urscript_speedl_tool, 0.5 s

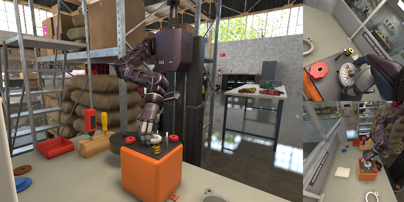R -2 223 527, -2 100 2, -37 1 -93, 60, tips 13 4 104, 20 78 106, 5 75 105, -9 36 47, -18 35 43. Base. Camera 409, 0 18 98, 100 0 0

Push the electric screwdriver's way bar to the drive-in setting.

speedl(in_tool([0.000, 0.000, 0.000, 0.00, 0.00, 0.00]), a=5)
rq_move(9)
set_thumb([0.000, -0.020, 0.000])
set_index([0.000, 0.009, -0.002])
set_middle([0.000, 0.017, 0.002])
set_ring([0.001, -0.005, 0.009])
set_little([0.001, -0.005, 0.008])
set_base([0.000, 0.000, 0.000])
